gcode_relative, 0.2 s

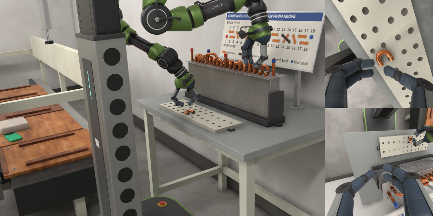R 341 -324 285, 0 31 -95, 0 95 31, 18, tips 0 -18 145, 12 17 146, -12 17 146. L 258 24 53, 0 0 -100, 83 -55 0, 18, tips 0 18 129, 12 -17 130, -12 -17 130. Base. Camera -520 -1291 522, 43 86 -29, 88 -46 -7

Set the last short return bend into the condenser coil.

T1 G91 G1 X0.0 Y0.0 Z0.0 A0.0 B0.0 C0.0 S17.7
T2 G91 G1 X0.1 Y-0.3 Z-1.3
